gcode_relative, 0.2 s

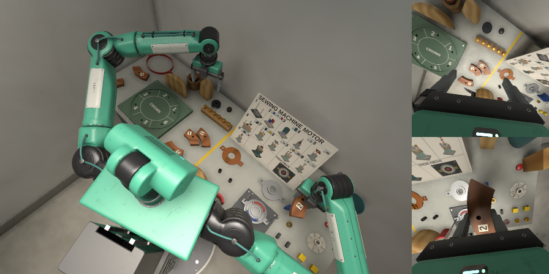R 303 -471 216, 0 0 -100, -33 -94 0, 49. L 574 72 335, 0 0 -100, 0 -100 0, 110. Base. Camera -14 -166 1015, 44 17 -88, 42 -91 4

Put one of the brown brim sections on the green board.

T1 G91 G1 X-1.1 Y12.6 Z29.0 A0.0 B0.0 C0.0 S38.7
